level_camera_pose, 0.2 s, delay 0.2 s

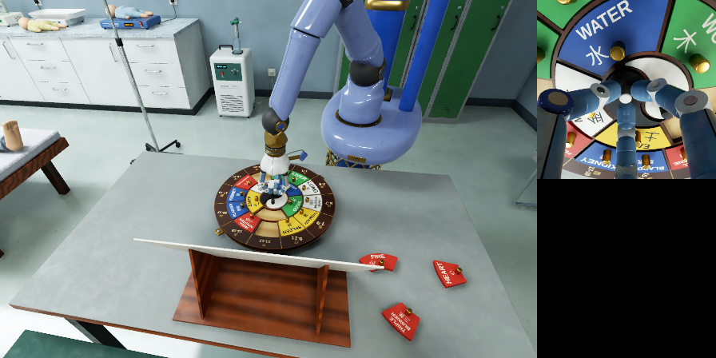R 2 618 665, -2 100 0, -24 0 -97, 13, tips 0 -15 146, 12 7 146, -13 7 146. Base. Camera 659, -2 65 76, 100 3 0
R500654416498600500476500403013t500500500i500500500m500500500 B500500500

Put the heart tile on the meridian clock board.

R504649414498600500479500402030t500492500i507505500m494504500
